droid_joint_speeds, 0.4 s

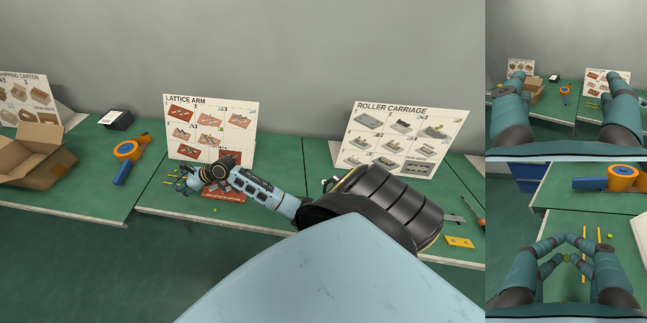R joints 4 16 -19 106 45 -53 56, 517 -53 81, 54 64 -55, 76 -65 0, 0, tips 19 -7 130, 19 7 130, -19 12 131, -19 -12 132. L joints 15 47 59 126 -77 87 -99, 377 376 540, 83 -55 -7, -55 -84 -1, 112, tips 19 66 131, 19 -66 131, -19 -66 131, -19 66 131. Torso joints 713. Base. Head -38 51. Camera 112 -46 628, 49 -39 -78, -62 -78 0

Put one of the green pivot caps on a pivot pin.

[-0.56, 0.38, 0.51, 0.44, 0.36, 0.05, -0.06, 1.00, 0.000, 0.000, 0.000, 0.000, 0.000, 0.000, 0.000, 0.000, 0.000, 0.000, 0.000, 0.000, 0.00, 0.00, 0.00, 0.00, 0.00, 0.00, 0.00, 0.00, 0.000, 0.000, 0.000, 0.000, 0.000, 0.000, 0.000, 0.000, 0.000, 0.000, 0.000, 0.000, 0.000, 0.000, 0.000, 0.000, 0.00, 0.00]
